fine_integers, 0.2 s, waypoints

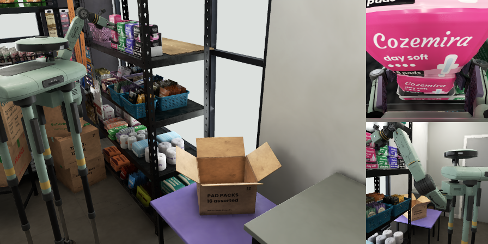R 765 46 1411, 77 -43 -46, -49 -87 0, 85. Base. Camera -926 -1334 1641, 81 43 -40, 46 -89 -2
76542,4577,141110,24027,-6256,14520,8523,0,0,0

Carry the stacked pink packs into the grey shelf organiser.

77443,3915,139110,23977,-6279,14584,8390,18,24,-1
